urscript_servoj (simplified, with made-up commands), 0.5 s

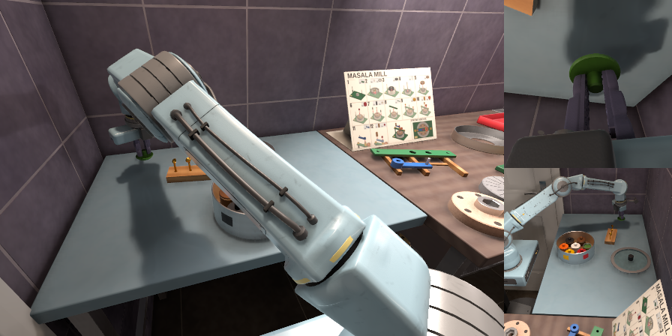R joints -38 61 -31 48 7 81 143, 698 322 76, 13 7 -99, -47 88 0, 13. Torso joints 479. Camera 17 188 402, 81 -24 -53, -28 -96 0
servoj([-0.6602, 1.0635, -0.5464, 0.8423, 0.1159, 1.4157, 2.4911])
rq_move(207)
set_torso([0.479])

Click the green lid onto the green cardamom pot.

servoj([-0.7054, 0.7504, -0.5687, 1.3862, 0.1623, 1.1711, 2.3832])
rq_move(255)
